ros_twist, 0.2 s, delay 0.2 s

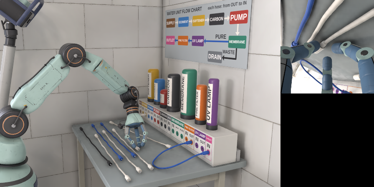R 497 -95 20, -3 -53 -85, 100 6 -7, 24, tips 0 -23 147, 14 9 145, -17 10 146. Base. Camera 4 -1270 523, 39 90 -20, 92 -39 0

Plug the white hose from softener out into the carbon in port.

twist: {linear: {x: 0.004, y: -0.006, z: -0.003}, angular: {x: 0.00, y: 0.00, z: 0.00}}
gripper: {position: 0.027}
thumb: {thumb_x: 0.000, thumb_y: 0.000, thumb_z: 0.000}
index: {index_x: -0.006, index_y: -0.005, index_z: 0.002}
middle: {middle_x: 0.010, middle_y: -0.006, middle_z: 0.001}
cmd_vel: {linear: {x: 0.000, y: 0.000}, angular: {z: 0.00}}
